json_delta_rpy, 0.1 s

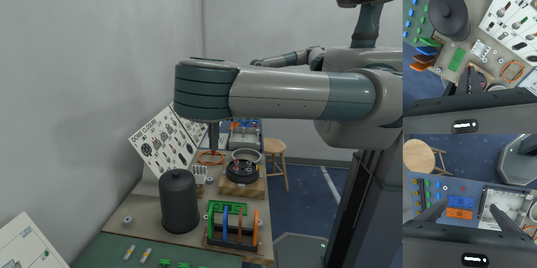R 351 -605 169, 0 0 -100, 0 100 0, 128. L 498 100 232, 1 1 -100, 65 -76 0, 6. Base. Camera 373 785 601, 22 -88 -41, -97 -22 -4

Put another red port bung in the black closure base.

{"left": {"position": {"x": -18.8, "y": -10.7, "z": -9.9}, "rotation": {"roll": 0.0, "pitch": 0.0, "yaw": 2.3}, "grip": 0.00}}
